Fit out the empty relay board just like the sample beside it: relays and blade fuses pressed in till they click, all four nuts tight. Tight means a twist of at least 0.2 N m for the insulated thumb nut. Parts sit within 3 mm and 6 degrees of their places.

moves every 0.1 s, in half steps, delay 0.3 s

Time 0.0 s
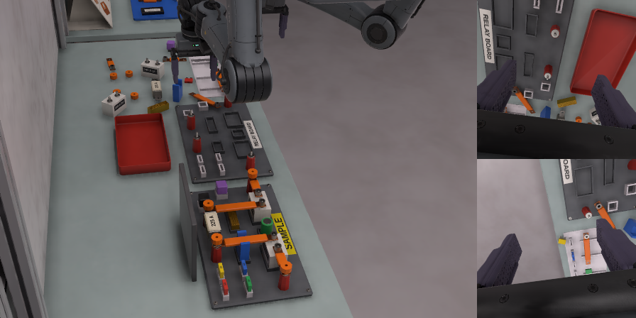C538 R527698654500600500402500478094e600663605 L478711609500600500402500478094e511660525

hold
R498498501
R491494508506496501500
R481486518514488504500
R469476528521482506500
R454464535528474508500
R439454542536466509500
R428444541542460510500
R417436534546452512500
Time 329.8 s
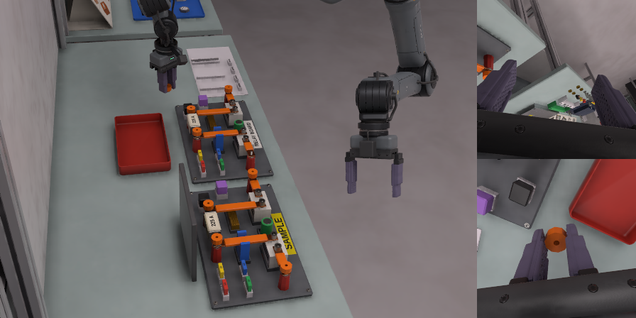C538 R456744648500600500437500422026e428634703 L586717502507586449582466454094e629698602

R574502430500470500500
R574502428500470500500
R576502430500470500500
R576502428500470500500
R574504430500470500500
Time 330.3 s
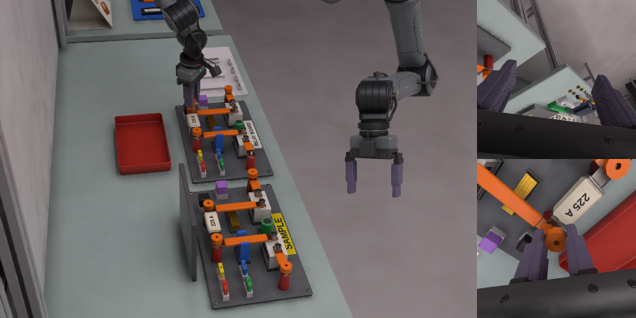C538 R476744628500600500462500408026e431639674 L586717502507586449582466454094e629698602

R574506430500470500500
R574506430500470500500
R574506428498470500500
R574508428498470500500
R572510432500470500500
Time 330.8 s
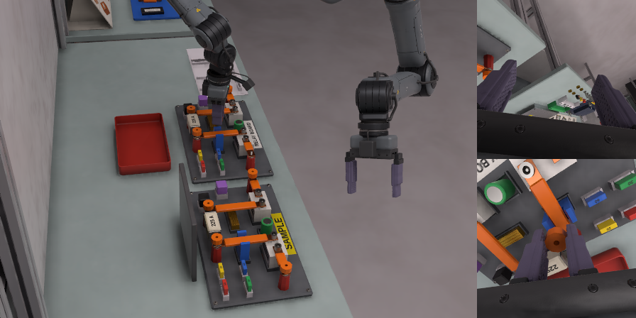C538 R497746609500600500490500400026e444643647 L586717502507586449582466454094e629698602

R563510444500476500500
R547510456500482500500
R527506474500488498500
R511502489
R502500498498498500500
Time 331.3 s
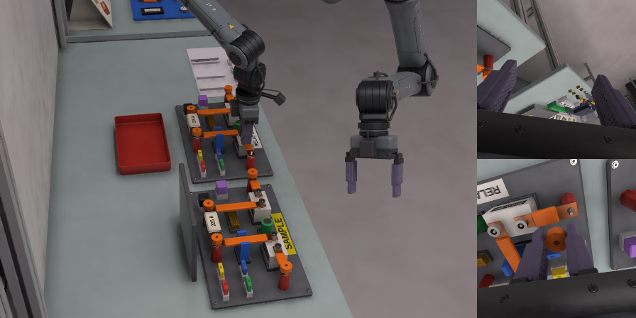C538 R516748590500600500517500402026e464645629 L586717502507585449582466454094e629698602

hold
hold
R500500498
hold
R500502500
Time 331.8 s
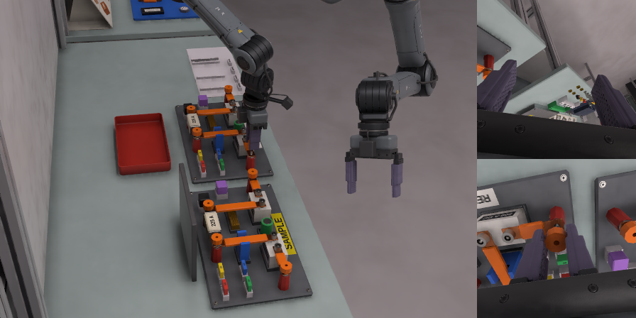C538 R520749587500600500523500403026e468646626 L586717502507586449582466454094e628698602

R500512500
R500524500
R500526500
R500520500
R500514500
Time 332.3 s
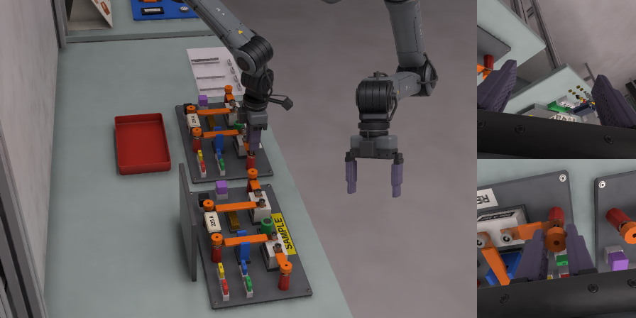C538 R520750586500600500523500403026e468646626 L586717502507586449582466454094e628698602

hold
hold
R502502500500544500500
R502502500500588500500
R502502500500602500500
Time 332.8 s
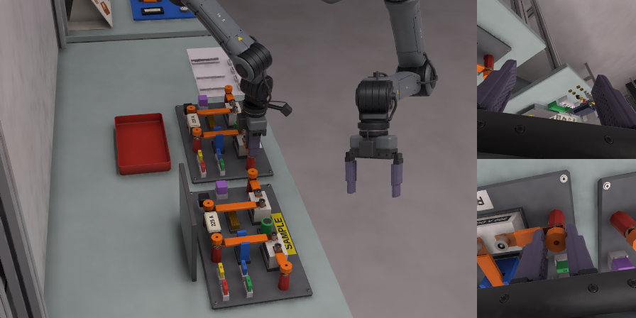C538 R520754586500600500523500403026e470649626 L586717502507586449582466454094e628698602

R502502500500604498500
R502502500500604498500
R502502500500604500500
R502502500500606500500e501516510
R502502500500606500500e501506504
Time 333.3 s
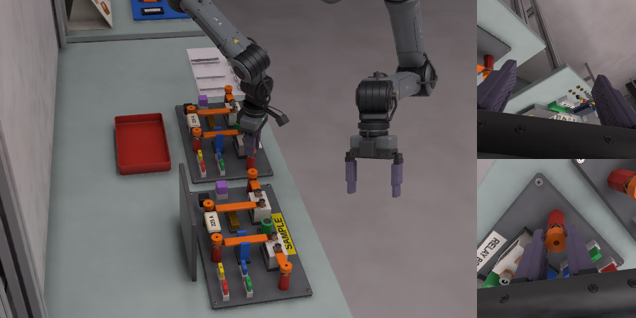C538 R520754586500600500454500411026e469655630 L586717502507586449582466454094e628698602

R502502500500604500500e500502502
R502502500500604500500e500500500
R502502500500604500500e500504502
R502502502500604500500e498500500
R502502502500604500500e498500502
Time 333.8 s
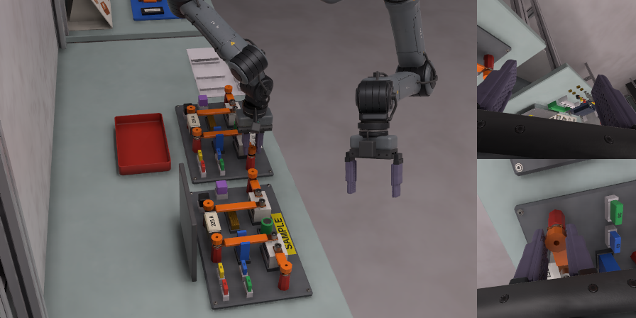C538 R520754586500600500401500490026e469659632 L586717502507586449582466454094e628698602

R502502502500604500500e500502502
R502502500500604500500e500500500
R502502500500604500500e500504502
R502502500500606500500e500500500
R504502499500606500500e502500500
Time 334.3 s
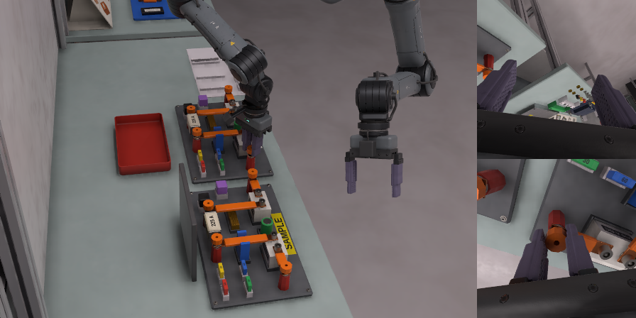C538 R520754586500600500436500577026e469660632 L586717502507586449582466454094e628698602

R504502499500604500500e502502500
R504502499500604500500e500500500
R504502499500604500500e500502502
R504502499500604500500e502500500
R504502499500606500500e502502500
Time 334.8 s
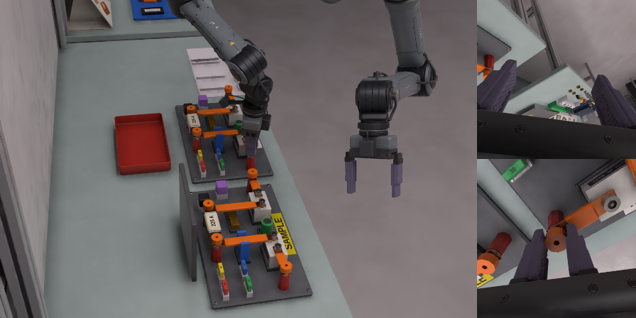C538 R520754586500600500529500596026e469660632 L586717502507586449582466454094e628698602

R504502499500606500500e502502500
R504502499500604500500e502500500
R502502498500604500500e502504502
R502502498500604500500
R502502498500598500500
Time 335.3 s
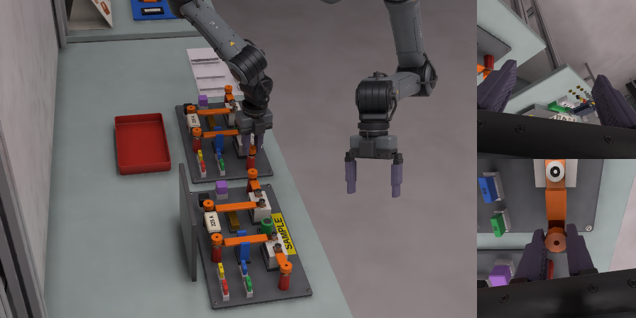C538 R520754587500600500596500529026e469660633 L586717502507586449582466454094e628698602

R502502498500562500500e505514507
hold
hold
hold
R502502500500502500510
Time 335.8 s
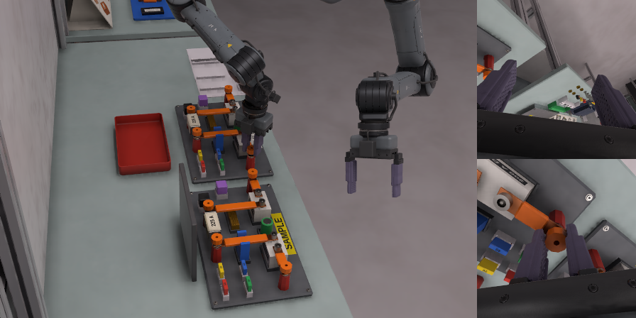C538 R520754587500600500585500448026e470664635 L586717502507586449582466454094e628698602

R502502500500500500505
R502502500500500500500
hold
hold
R500500498
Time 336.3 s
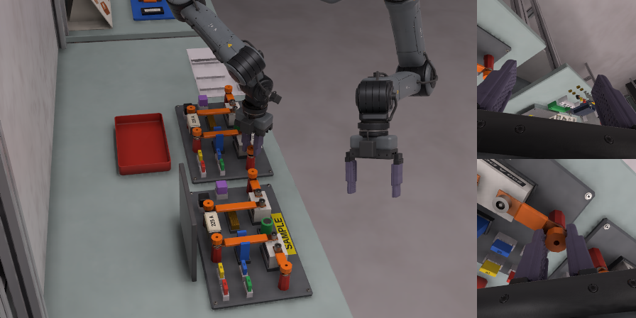C538 R520754587500600500585500447027e470664635 L586717502507586449582466454094e628698602

hold
hold
R500498500500476500500
R500498500500434500500
R500498500500406500500
R500500500500398500500e496468480
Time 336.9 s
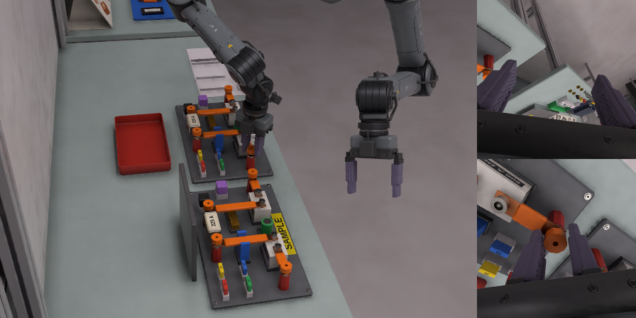C538 R520755586500600500584500446031e470664635 L586717502507586449582466454094e628698602

R500500500500398500500
R498498500500398500500
R500498500500398500500e499462480
R500500500500396500500
R500500500500396500500
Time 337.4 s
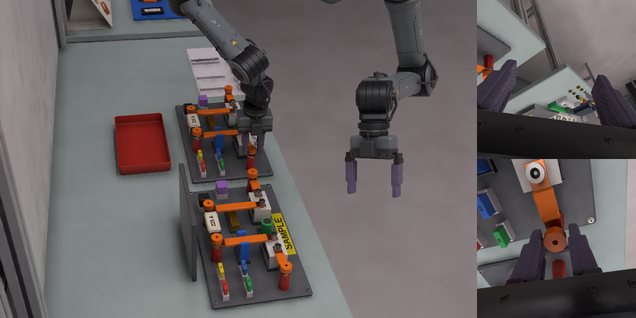C538 R520755586500600500597500525031e469657630 L586717502507586449582466454094e628698602

R500500500500398500500
R500500500500398500500
R500500500500398500500e505476489
R500498500500398500500e500494498
R500500500500398500500
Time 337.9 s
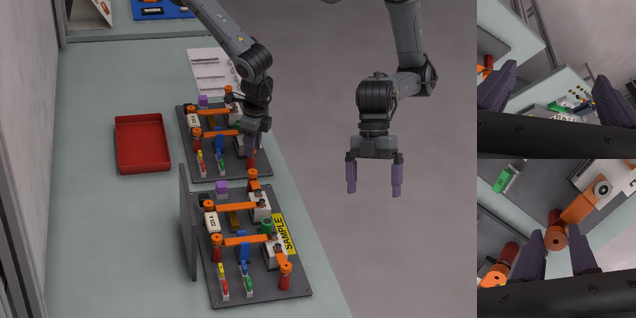C538 R520754586500600500533500594031e470648625 L586717502507586449582466454094e628698602

R500500500500398500500e498496500
R500500500500396500500e497506504
R500502500500396500500e499506504
R498500500500398500500e502496498
R498500500500398500500e500496498
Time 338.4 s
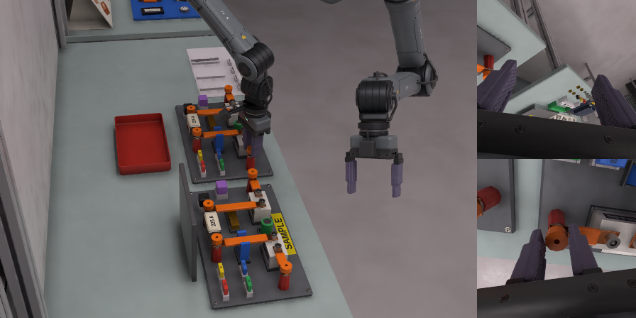C538 R520754586500600500433500574031e471645624 L586717502507586449582466454094e628698602

R500500500500398500500e496500502
R500498500500398500500e500500500
R500500500500396500500e500498500
R500500500500396500500e500506502
R500500500500398500500e500500500
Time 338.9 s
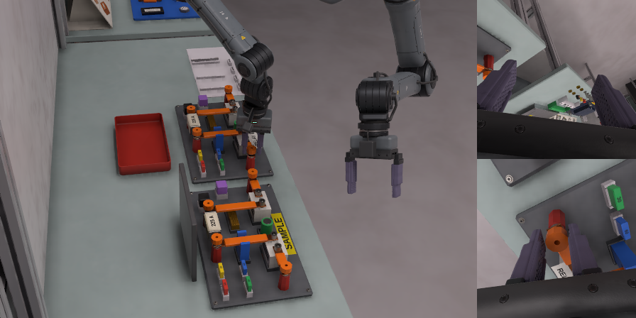C538 R520754586500600500400500495031e471644624 L586717502507586449582466454094e628698602

R500500500500398500500e498496500
R500500500500396500500e498502502
R500500500500396500500e498502502
R500500500500398500500e500496498
R500500500500422500500
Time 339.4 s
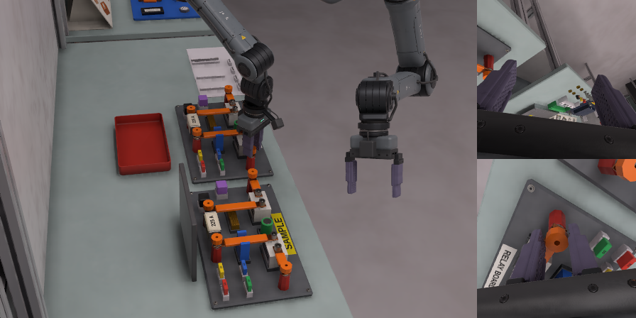C538 R520754586500600500449500414031e471644623 L586717502507586449582466454094e628698602

R500500500500462500500
hold
hold
hold
R500500500500500500469
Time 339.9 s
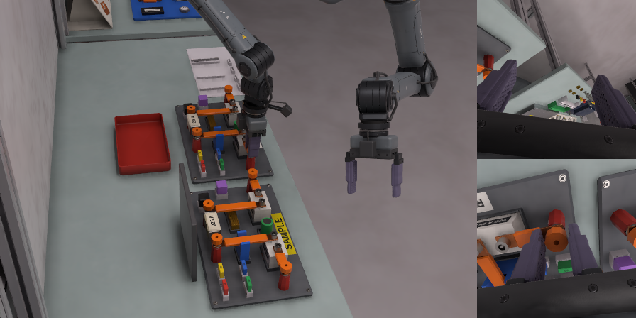C538 R520754586500600500522500402031e471643623 L586717502507586449582466454094e628698602

hold
hold
hold
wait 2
R500500500500524500500
R500500500500566500500
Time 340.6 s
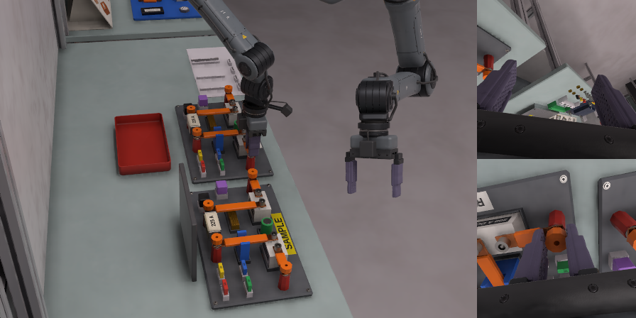C538 R520754586500600500522500402026e471643623 L586717502507586449582466454094e628698602

R500500500500594500500
R500500500500602500500
R500500500500602500500
R500500500500602500500
R500500500500602500500
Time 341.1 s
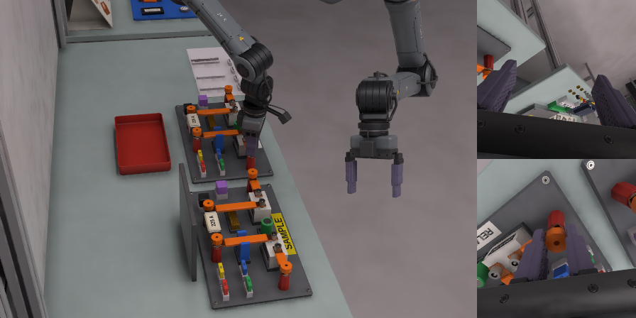C538 R520754586500600500461500408026e470649626 L586717502507586449582466454094e628698602

R500500502500602500500
R500500502500604500500
R502500502500604500500e502518512
R502500502500602500500e501504504
R502500502500602500500e500502502
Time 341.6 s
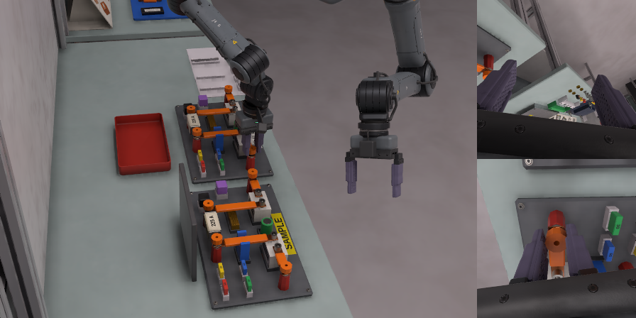C538 R520754586500600500402500481026e469659631 L586717502507586449582466454094e628698602

R502500502500602500500e498498500
R502500502500602500500e500500500
R504500501500602500500e500500500
R504500501500604500500e500500500
R504500501500604500500e500500500
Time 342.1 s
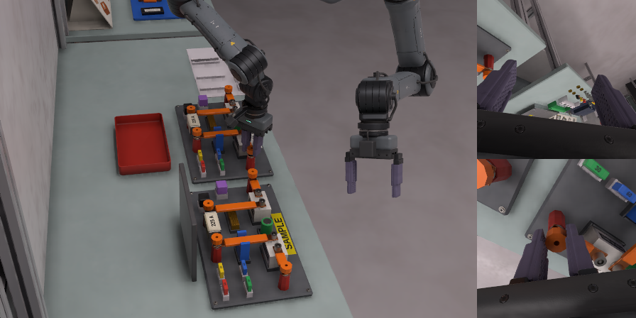C538 R520754586500600500423500564026e469659632 L586717502507586449582466454094e628698602

R504500501500602500500e500498498
R504500499500602500500e502502500
R504500499500602500500e502500500
R504500499500602500500e502498498
R504500499500602500500e502500500
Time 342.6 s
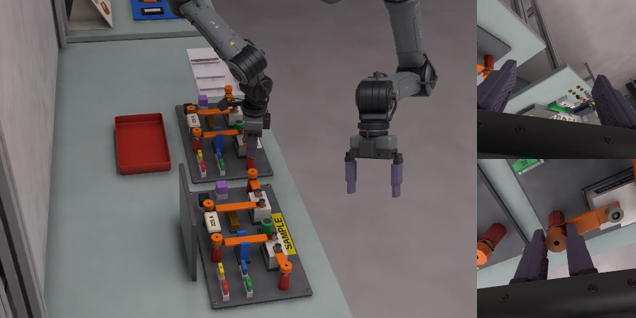C538 R519754586500600500510500599026e469659632 L586717502507586449582466454094e628698602

R504500498500604500500e502498498
R504500498500604500500e502502500
R504500498500602500500e502500498
R504500498500602500500
R504500498500602500500e503520512
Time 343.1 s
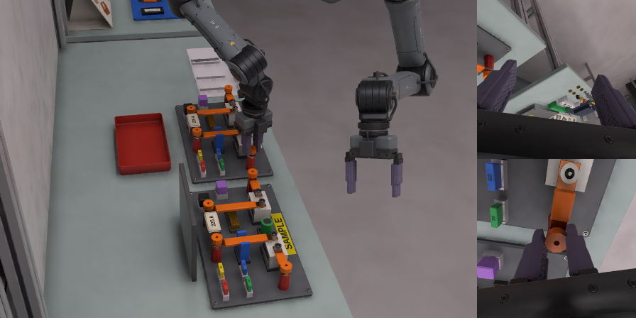C538 R520754587500600500593500538026e469660633 L586717502507586449582466454094e628698602

R502500498500604500500
R502500498500580500500
R502500498500538500500
hold
hold
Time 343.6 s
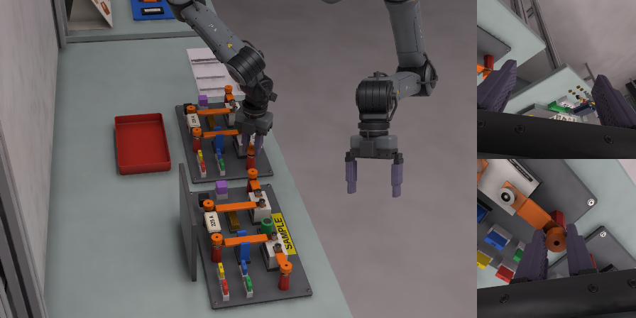C538 R520754587500600500589500454026e470664635 L586717502507586449582466454094e628698602

R502500498500500500510
R502500498500500500505
hold
hold
hold
hold
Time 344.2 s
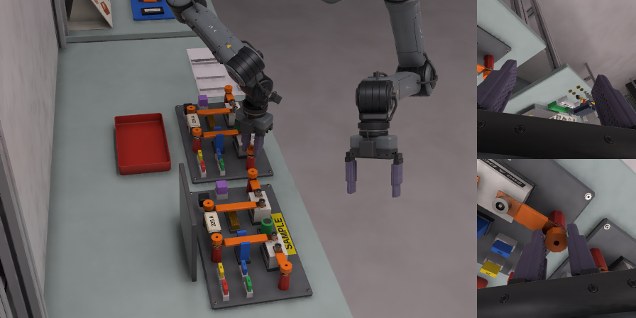C538 R520754586500600500584500446035e470665636 L586717502507586449582466454094e628698602

R500500500500492500500
R500500500500456500500
R500500500500418500500e494472485
R498500500500400500500
R500500498498398500500
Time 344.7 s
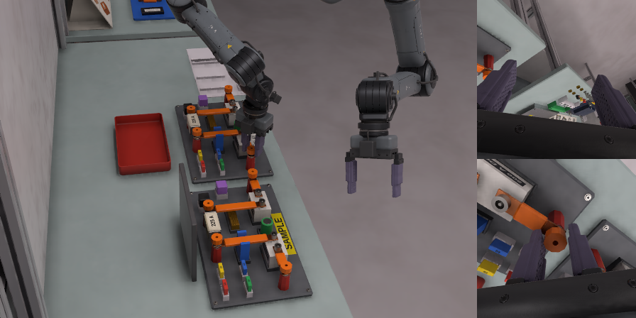C538 R520755586500600500588500452031e470665635 L586717502507586449582466454094e628698602

R500500500500398500500
R500500502500396500500e497462478
R500500500500396500500
R498498500500398500500
R500500500500398500500
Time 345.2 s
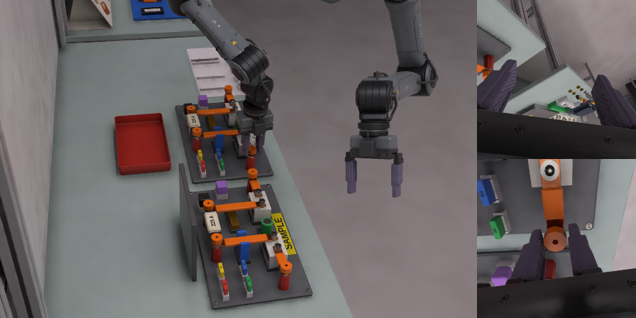C538 R520755586500600500590500543031e469658631 L586717502507586449582466454094e628698602

R500500500500398500500
R500500500500398500500e509462479
R500500500500396500500e506476487
R500498500500396500500e503488494
R500500502500398500500e500494498
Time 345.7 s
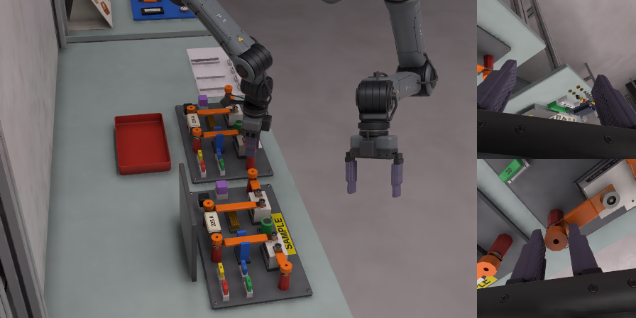C538 R520755586500600500515500599031e470648626 L586717502507586449582466454094e628698602

R500500500500398500500e500502500
R500500498500398500500e497506504
R500500500500398500500e498502502
R500500500500396500500e500498500
R500500500500396500500e502496498
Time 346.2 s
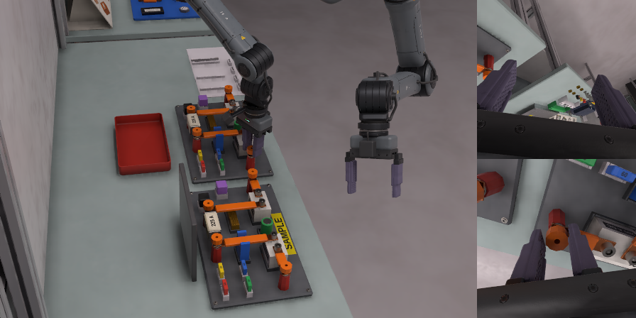C538 R520755586500600500426500567031e471645624 L586717502507586449582466454094e628698602

R498500500500398500500e502498498
R500500500500398500500e500500500
R500500500500396500500e498504502
R500500500500396500500e497504504
R500500500500398500500e500496500
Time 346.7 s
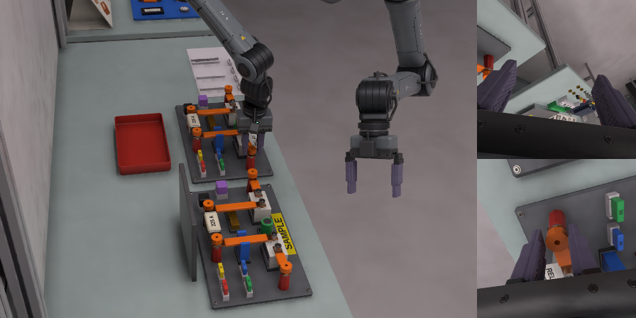C538 R520755586500600500406500466031e471644623 L586717502507586449582466454094e628698602

R500500500500398500500e502496498
R500500500500398500500e500502500
R500500500500398500500e500496498
R500500500500404500500e500500500
R500500500500440500500
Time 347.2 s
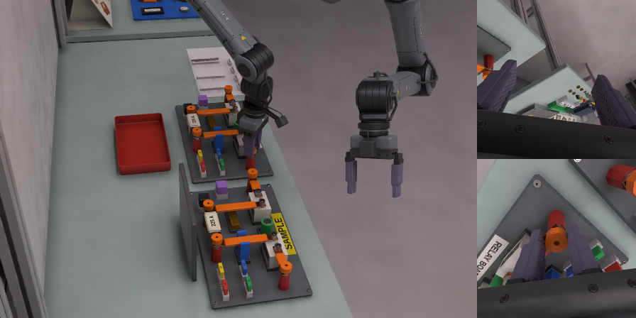C538 R520755586500600500467500406031e471644623 L586717502507586449582466454094e628698602

R500500500
hold
R500500500500500500500
R500500500
R500500500500500500469
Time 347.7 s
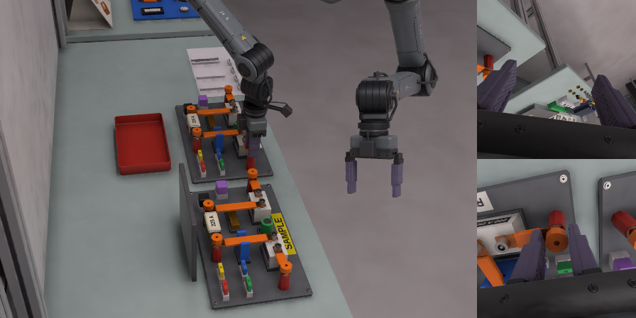C538 R520755586500600500522500402031e471644623 L586717502507586449582466454094e628698602

hold
hold
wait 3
R500500500500508500500
R500500500500544500500
R500500500500582500500
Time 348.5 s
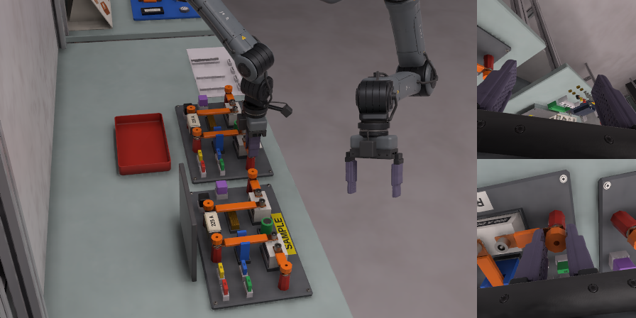C538 R520755586500600500522500402026e471644623 L586717502507586449582466454094e628698602

R500500500500600498500
R500500500500602500500
R500500500500602500500
R500500500500602500500
R502500500500602500500
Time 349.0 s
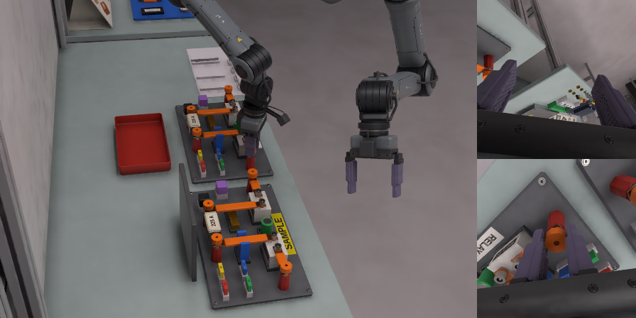C538 R520755586500600500452500412026e470651627 L586717502507586449582466454094e628698602

R502500500500604500500
R502500502500604500500e500520512
R502500502500602500500e501510506
R502500502500602500500e500502502
R502500502500602500500e500498500
